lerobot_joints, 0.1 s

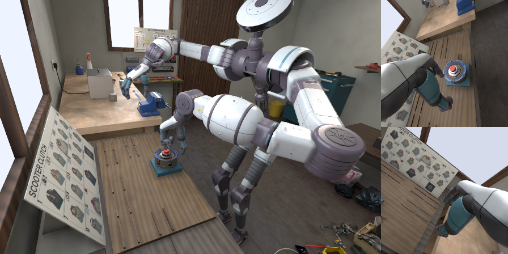R joints 127 81 -104 131 -118 66 -123, 594 -342 287, 1 1 -100, 100 0 1, 80, tips 21 8 153, 30 108 155, 6 108 154. L joints 91 50 -76 121 76 -67 3, 580 76 173, -5 14 -99, -40 90 15, 45, tips 21 -13 151, 21 -103 153, 8 -54 93. Torso joints 486. Base. Camera 953 734 647, -51 -74 -44, -84 53 8
{"right_j1.pos": 127.0, "right_j2.pos": 81.1, "right_j3.pos": -103.7, "right_j4.pos": 131.3, "right_j5.pos": -117.9, "right_j6.pos": 66.2, "right_j7.pos": -123.1, "right_grip.pos": 67, "right_thumb_x.pos": 21.2, "right_thumb_y.pos": 8.1, "right_thumb_z.pos": 153.3, "right_index_x.pos": 29.6, "right_index_y.pos": 108.3, "right_index_z.pos": 154.8, "right_middle_x.pos": 5.7, "right_middle_y.pos": 108.1, "right_middle_z.pos": 154.3, "left_j1.pos": 91.2, "left_j2.pos": 49.8, "left_j3.pos": -75.9, "left_j4.pos": 120.8, "left_j5.pos": 75.7, "left_j6.pos": -66.8, "left_j7.pos": 2.5, "left_grip.pos": 38, "left_thumb_x.pos": 21.2, "left_thumb_y.pos": -12.8, "left_thumb_z.pos": 150.9, "left_index_x.pos": 21.0, "left_index_y.pos": -103.1, "left_index_z.pos": 152.5, "left_middle_x.pos": 8.4, "left_middle_y.pos": -54.2, "left_middle_z.pos": 92.6, "t1.pos": 486.2, "forward.pos": 0.0, "left.pos": 0.0, "turn_left.pos": 0.0}

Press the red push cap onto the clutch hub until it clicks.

{"right_j1.pos": 127.2, "right_j2.pos": 81.1, "right_j3.pos": -103.6, "right_j4.pos": 131.3, "right_j5.pos": -117.8, "right_j6.pos": 66.4, "right_j7.pos": -123.2, "right_grip.pos": 67, "right_thumb_x.pos": 21.3, "right_thumb_y.pos": 7.4, "right_thumb_z.pos": 153.3, "right_index_x.pos": 29.7, "right_index_y.pos": 108.7, "right_index_z.pos": 155.0, "right_middle_x.pos": 5.9, "right_middle_y.pos": 107.7, "right_middle_z.pos": 154.2, "left_j1.pos": 92.5, "left_j2.pos": 55.8, "left_j3.pos": -74.3, "left_j4.pos": 121.0, "left_j5.pos": 81.5, "left_j6.pos": -67.1, "left_j7.pos": -3.3, "left_grip.pos": 39, "left_thumb_x.pos": 21.7, "left_thumb_y.pos": -11.5, "left_thumb_z.pos": 151.9, "left_index_x.pos": 21.1, "left_index_y.pos": -102.6, "left_index_z.pos": 153.0, "left_middle_x.pos": 8.4, "left_middle_y.pos": -54.1, "left_middle_z.pos": 93.2, "t1.pos": 485.2, "forward.pos": 0.0, "left.pos": -0.2, "turn_left.pos": 0.0}
